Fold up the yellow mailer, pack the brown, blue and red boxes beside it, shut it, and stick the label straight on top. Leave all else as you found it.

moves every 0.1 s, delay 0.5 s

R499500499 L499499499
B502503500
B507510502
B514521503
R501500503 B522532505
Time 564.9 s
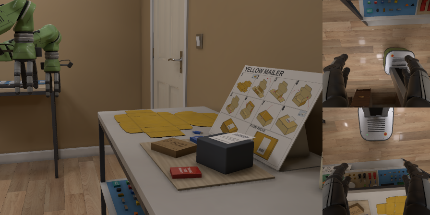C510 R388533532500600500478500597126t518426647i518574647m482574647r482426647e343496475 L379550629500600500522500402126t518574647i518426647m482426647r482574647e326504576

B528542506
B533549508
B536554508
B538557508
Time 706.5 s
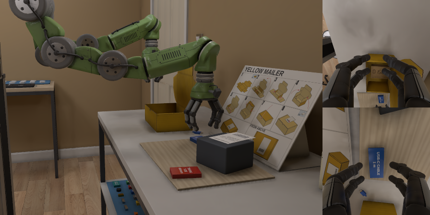C510 R538565532500600500409500459061t518461647i518539646m482538646r482462646e461513527 L491537645502600492596500528028t519522646i518478646m482478646r482522647e418497630

R499512500
R498524499
R498528499
R499522499e498502500
R499516500e499500500
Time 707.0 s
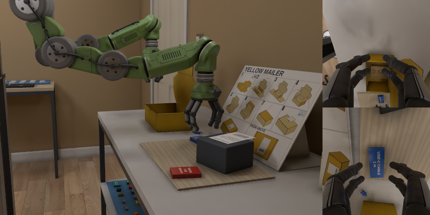C510 R538565532500600500409500459061t518461647i518539646m482538646r482462646e461513527 L491537645502600492596500528028t519522646i518478646m482478646r482522647e418497630

R498511500e500502500 Le502499500
R498506501
hold
hold
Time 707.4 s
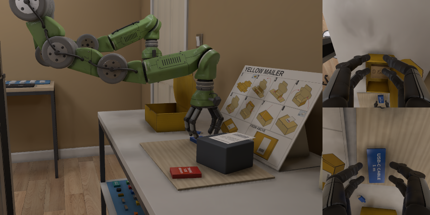C510 R538573532500600500409500459061t518461647i518539646m482538646r482462646e461516527 L491537645502600492596500528028t519522646i518478646m482478646r482522647e418497630

hold
Rt500505500i500495500m500495500r500505500
hold
Rt500505500
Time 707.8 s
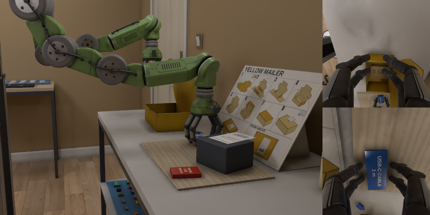C510 R538577532500600500409500459062t518461647i518539646m482539646r482462646e460516527 L491537645502600492596500528028t519522646i518478646m482478646r482522647e418497630

Rt500505500i500495500m500495500r500505500
Rt500505500i500495500m500495500r500505500
Rt500505500
Rt500505500i500495500m500495500r500505500
Rt500505500i500495500m500495500r500505500
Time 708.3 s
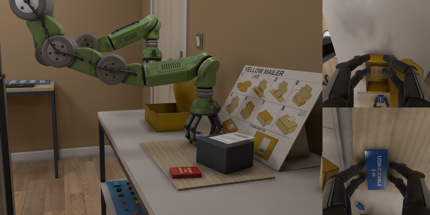C510 R537577532500600500409500459055t518466647i518537646m482536646r482466646e460516527 L491537645502600492596500528028t519522646i518478646m482478646r482522647e418497630

Rt500502500
Ri500499500m500499500r500500501
Rt500505499i500494499m500494499r500505499
Rt500508498i500488498m500488498r500510498
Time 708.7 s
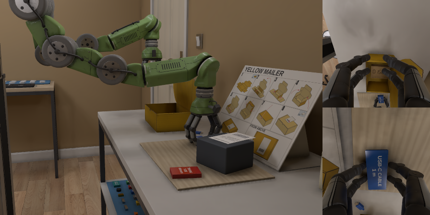C510 R537577532500600500409500459047t518472647i518535647m482534647r482470646e460516527 L491537645502600492596500528028t519522646i518478646m482478646r482522647e418497630

Rt500509497i500486497m500486497r500511497
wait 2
R499491500m500488498
R499479500
R499462500
R498451500
R497448502500502500500
R494452507500506501500
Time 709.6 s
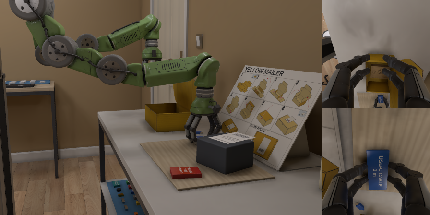C510 R537577532500600500409500459043t518474646i518533646m482533646r482474646e460516527 L491537645502600492596500528028t519522646i518478646m482478646r482522647e418497630

R484469523500517501500
R474487539500528501500
R467498548500534501500
R467498549500536501500
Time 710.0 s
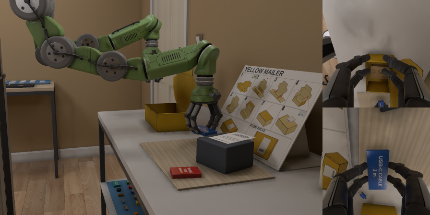C510 R537562532501600500409501459043t518474646i518533646m482533646r482473646e461510527 L491537645502600492596500528028t519522646i518478646m482478646r482522647e418497630

R467498549500537501500
R469499549501536501500e482496518
R475501551501535501500e489496519
R482503552501535501500
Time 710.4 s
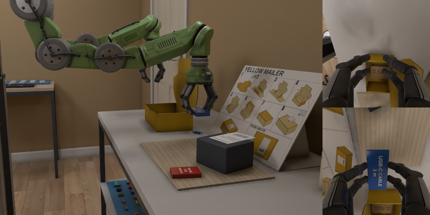C510 R531552543501600500401501486043t518474646i518533646m482533646r482473646e454507532 L491537645502600492596500528028t519522646i518478646m482478646r482522647e418497630

R486503553500534501500
R486503552500534501500
R486503553501533500500
R485503552501533500500
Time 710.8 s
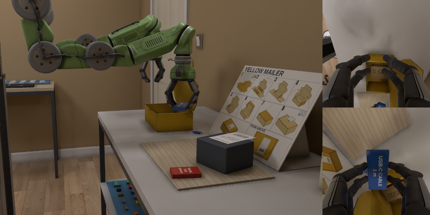C510 R518551563501600500406501535043t518474646i518533646m482533646r482473646e446506540 L491537645502600492596500528028t519522646i518478646m482478646r482522647e418497630

R485503552501534500500
R487502548501532499500
R491502531501520499500
R496500511501508500500
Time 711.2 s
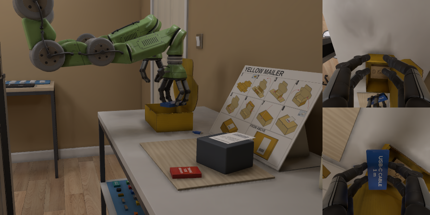C510 R513553584500600499434500575043t518474646i518533646m482533646r482473646e446501549 L491537645502600492596500528028t519522646i518478646m482478646r482522647e418497630

hold
hold
R499499498
hold
